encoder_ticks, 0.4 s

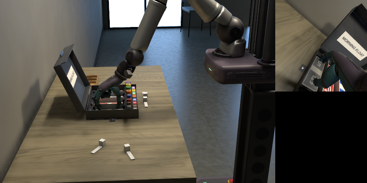R joints -7 49 7 104 50 -15 -42, 587 107 44, 0 0 -100, 100 -1 0, 62, tips 15 8 124, 24 85 126, 7 85 125, -10 40 66, -21 39 60. Torso joints 757. Base. Camera 529 1523 671, -4 -93 -37, -100 5 -1
1966,2603,2124,3235,2613,1879,1568,62,15,8,124,24,85,126,7,85,125,-10,40,66,-21,39,60,757,0,0,2048

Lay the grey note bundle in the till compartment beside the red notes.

1979,2631,2142,3228,2584,1857,1588,62,15,8,124,24,85,126,7,86,125,-10,40,66,-21,39,60,756,0,0,2048
